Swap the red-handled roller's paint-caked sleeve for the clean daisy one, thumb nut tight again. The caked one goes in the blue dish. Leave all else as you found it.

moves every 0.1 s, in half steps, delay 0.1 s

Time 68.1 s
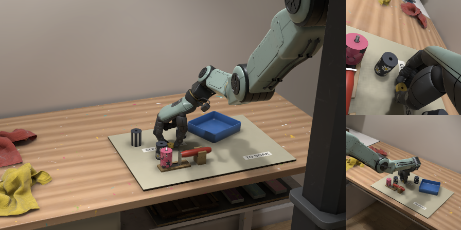C525 R505726677500600500401500511017t518538649i531574650m508574649r487552567e557638601

R500504500500500500500
hold
hold
Rt502508498i499496499m500496499
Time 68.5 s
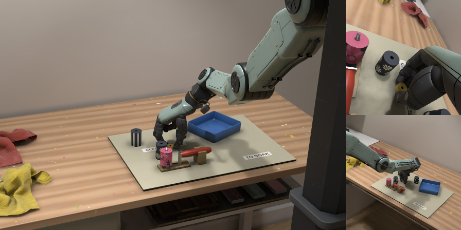C525 R505726677500600500401500511016t518538649i531574650m508574649r487552567e557638601

Rt500503500i500498500m500499500
Rt500499500i500501500m500501500
hold
Rt500499500
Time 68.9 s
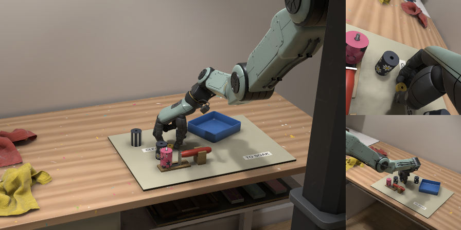C525 R504726677500600500401500511019t519538649i531576650m508576650r487552567e557638601

Rt500498500i500501500m500500499
Rt500496500i500503500m500503500
Rt500490500i500507500m500507500r500499503
Rt501485500i500510500m500511500r500499506
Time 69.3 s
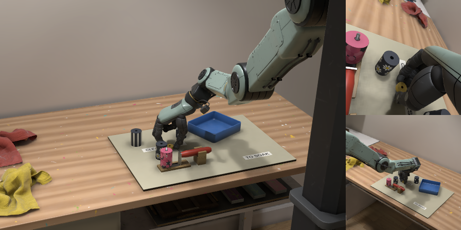C525 R504726677500600500401500511025t518535648i531579650m508580650r487552568e557638601

Rt501481500i500511500m500511500r500499506
Rt501481499i500512500m500510500r500499506
Rt501481499i499515500m500510500r500499505
Rt500492500i499515500m500510500r500498505
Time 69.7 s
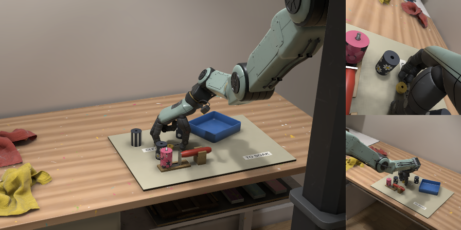C525 R505726677500600500401500511062t520512648i531594650m508593650r487550576e557638601

Rt500501501i500512499m500509500
R500498500t500506501
R500486500i500497500
R499470498t500502500i500493501m500499500
